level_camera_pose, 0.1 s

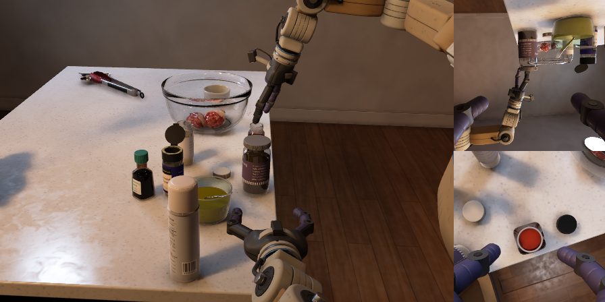R 94 444 1156, -30 94 14, 40 -1 92, 58, tips 0 -38 146, 0 37 146. L 75 453 706, -2 15 99, -100 0 -2, 85, tips 0 51 146, 0 -51 147. Camera 581, 1 43 90, 100 -1 0
R524611539470594514540499592058t500500500i500500500 L519613426498515599400500498085t500500500i500500500

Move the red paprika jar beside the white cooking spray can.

R522618540470594514540499592047t500508499i500489499 Lt500501500
